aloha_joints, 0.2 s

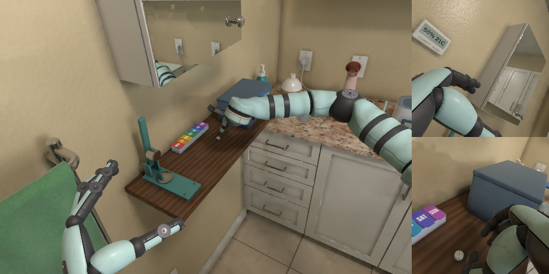R joints 99 62 -84 74 -152 95 -80, 698 -351 53, 50 9 -86, 18 -98 1, 15, tips 14 20 90, 14 58 91, 6 37 62. L joints 52 62 15 114 117 -50 81, 438 207 372, -3 -100 4, -91 1 -41, 81, tips 13 10 103, 18 -89 104, 3 -89 105. Torso joints 221. Camera 249 319 586, 51 -64 -57, -82 -56 -10
[0.902, 1.087, 0.263, 1.997, 2.047, -0.868, 1.410, 1.00, 0.013, 0.010, 0.103, 0.018, -0.089, 0.104, 0.003, -0.089, 0.105, 1.735, 1.079, -1.475, 1.295, -2.651, 1.654, -1.398, 0.18, 0.014, 0.020, 0.090, 0.014, 0.058, 0.091, 0.006, 0.037, 0.062, 0.221]

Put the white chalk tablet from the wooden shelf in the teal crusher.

[0.900, 1.084, 0.262, 1.997, 2.047, -0.868, 1.408, 1.00, 0.013, 0.010, 0.103, 0.018, -0.089, 0.104, 0.003, -0.089, 0.105, 1.737, 1.041, -1.533, 1.243, -2.609, 1.584, -1.353, 0.18, 0.014, 0.020, 0.090, 0.014, 0.058, 0.091, 0.006, 0.037, 0.063, 0.222]
